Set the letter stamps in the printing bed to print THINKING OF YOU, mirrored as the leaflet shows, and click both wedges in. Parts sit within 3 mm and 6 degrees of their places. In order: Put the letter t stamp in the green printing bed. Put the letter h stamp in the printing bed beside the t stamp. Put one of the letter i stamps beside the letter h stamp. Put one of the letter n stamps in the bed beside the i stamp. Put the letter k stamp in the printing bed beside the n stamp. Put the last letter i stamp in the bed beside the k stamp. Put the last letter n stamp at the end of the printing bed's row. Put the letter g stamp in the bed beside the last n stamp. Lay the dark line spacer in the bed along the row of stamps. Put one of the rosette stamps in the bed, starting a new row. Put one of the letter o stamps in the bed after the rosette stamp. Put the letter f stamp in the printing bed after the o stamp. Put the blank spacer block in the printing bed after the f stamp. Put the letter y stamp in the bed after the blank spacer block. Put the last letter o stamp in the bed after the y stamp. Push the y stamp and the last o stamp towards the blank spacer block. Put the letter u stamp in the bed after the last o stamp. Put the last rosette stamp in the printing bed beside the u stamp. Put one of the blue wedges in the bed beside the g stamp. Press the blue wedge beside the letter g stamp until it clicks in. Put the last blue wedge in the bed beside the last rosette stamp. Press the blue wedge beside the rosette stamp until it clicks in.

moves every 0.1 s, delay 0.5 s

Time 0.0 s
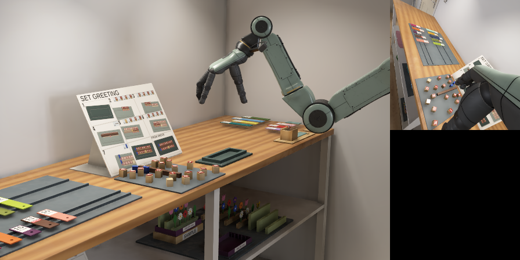C511 R524571741500600500400500494115t519487648i527625649m505626650r484626645e602583731

hold
Rm500498500
Ri497500500m500477498r500488501
Ri495500500m501448482r500451492
Ri493500499m502436455r502430465
Rm502454450r503441438
Rm502481465r503473445
Rr501495471
Rm500499493r500500491
Rm500500494r500500498
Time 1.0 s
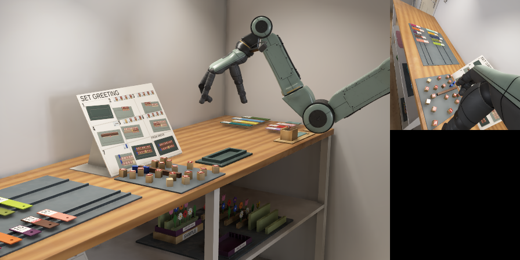C511 R524571741500600500400500494098t519487648i523624649m506584639r483591643e602583731

R500498500m500500496
R500493500e500493500
R500486500e501485500
R500479500e500480500
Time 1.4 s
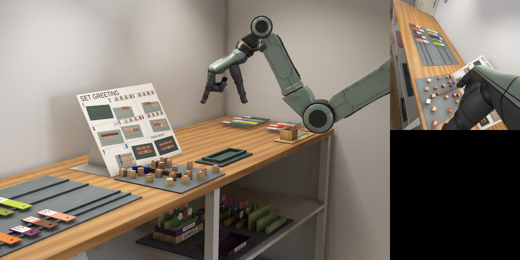C511 R524571741500600500400500494081t520487647i520621650m508553595r486548581e602583731

R501475500e498477501
R500476500e498477501
R500477500e499478500
R500479500e500479500
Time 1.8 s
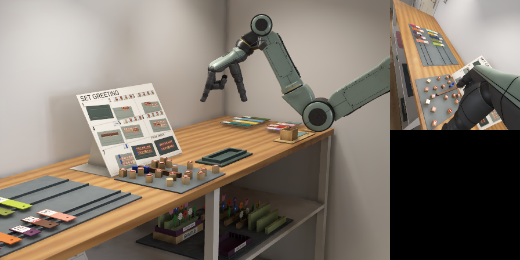C511 R524569741500600500400500494081t520487647i520621650m508553590r486548580e602582731

R500480500e501480500
R500480500e500480500
R500480500e500481500
R500482500e501482500
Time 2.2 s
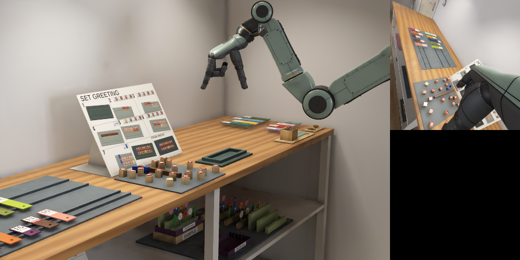C511 R524558741500600500400500494081t520487647i520621650m508553590r486548580e601572731

R500481500e501481500
R500480500e500480500
R500482499e501481499
R500488499e503485499
